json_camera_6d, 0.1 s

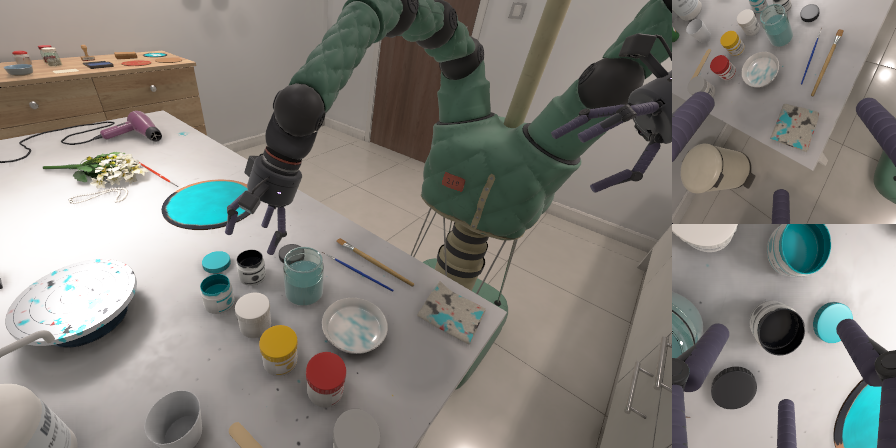R -152 20 610, -39 80 45, -87 -16 -46, 83. L 342 -99 465, -81 46 38, -3 -67 74, 102. Camera 497, 5 -81 -59
{"right": {"position": [-0.152, 0.020, 0.610], "rotation": [0.298, 0.573, -0.763, -0.871, -0.164, -0.463], "gripper": 0.083}, "left": {"position": [0.342, -0.099, 0.465], "rotation": [-0.592, -0.587, -0.552, -0.029, -0.669, 0.742], "gripper": 0.102}}

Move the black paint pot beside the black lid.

{"right": {"position": [-0.157, 0.028, 0.613], "rotation": [0.296, 0.575, -0.763, -0.867, -0.172, -0.467], "gripper": 0.083}, "left": {"position": [0.342, -0.099, 0.466], "rotation": [-0.592, -0.588, -0.551, -0.028, -0.669, 0.743], "gripper": 0.102}}
